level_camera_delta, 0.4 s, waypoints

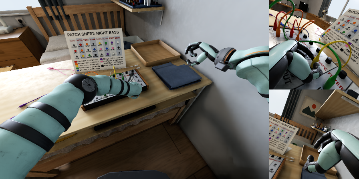R 217 222 384, -54 73 42, -9 -55 83, 13, tips 14 22 91, 14 57 91, 5 37 62. L -122 461 505, -14 41 90, 99 -1 16, 1, tips 16 -30 89, 16 -48 92, 5 -38 53. Base. Head -3 38. Camera 1319, 1 74 67, 100 -1 0

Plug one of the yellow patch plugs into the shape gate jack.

R501500501500500500501t500500499i500500500m500500500 L501508500499500500499t502482490i503518487m500500500 B500500500 E500500
